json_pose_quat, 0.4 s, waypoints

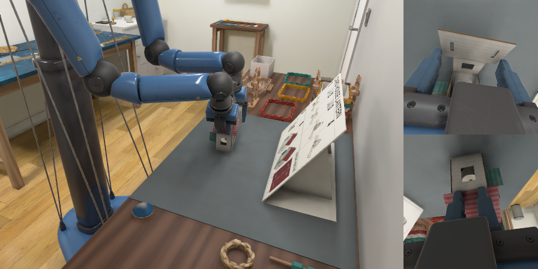R 485 70 91, -7 50 -87, -99 -14 0, 22. L 467 208 75, -2 22 -98, 99 14 1, 83. Base. Camera 755 -755 568, -34 80 -50, 92 40 2
{"right": {"position": [0.485, 0.070, 0.091], "rotation": [0.170, -0.730, 0.633, 0.196], "gripper": 0.022}, "left": {"position": [0.467, 0.208, 0.075], "rotation": [0.081, -0.651, -0.751, -0.075], "gripper": 0.083}, "base": [0.000, 0.000, 0.000]}

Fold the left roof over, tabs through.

{"right": {"position": [0.485, 0.071, 0.089], "rotation": [0.168, -0.730, 0.633, 0.196]}, "left": {"position": [0.465, 0.221, 0.062], "rotation": [0.000, -0.655, -0.756, -0.001], "gripper": 0.094}}
